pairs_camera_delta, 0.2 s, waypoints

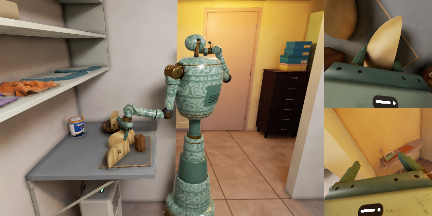R 342 -566 1984, -94 -3 35, 35 -12 93, 110. L -288 213 1444, -25 97 7, -65 -22 73, 58. Base. Camera 718, -1 -95 -31

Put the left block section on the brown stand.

R: position x=+0 y=+0 z=+0 | L: position x=+0 y=-5 z=-2 rotation rx=+0.2 ry=+0.0 rz=+0.1 grip=-9 | base forward=+0 left=+0 turn_left=+0.0
